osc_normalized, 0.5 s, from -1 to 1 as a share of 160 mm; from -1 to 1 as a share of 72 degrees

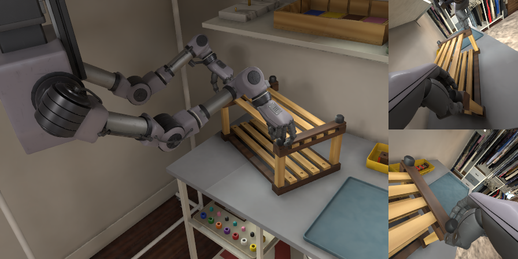R 651 -203 229, 0 0 -100, 42 -91 0, 36, tips 15 21 124, 23 73 125, 5 73 125, -11 40 66, -27 38 59. L 653 194 229, 0 0 -100, -54 84 0, 31, tips 16 -24 124, 23 -70 125, 5 -70 125, -11 -40 64, -27 -38 58. Base. Camera 48 -1013 924, 30 79 -54, 90 -41 -11

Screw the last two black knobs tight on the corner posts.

[0.000, 0.000, 0.000, 0.000, 0.000, 0.000, 0.25, 0.000, 0.000, 0.000, 0.000, 0.000, 0.000, 0.000, 0.000, 0.000, 0.000, 0.000, 0.000, 0.000, 0.000, 0.000, 0.001, -0.009, -0.004, -0.003, -0.005, 0.433, 0.61, -0.004, -0.049, 0.000, -0.006, 0.051, 0.000, 0.000, 0.046, 0.000, 0.000, 0.000, 0.000, 0.000, 0.000, 0.000, 0.000, 0.000, 0.000]
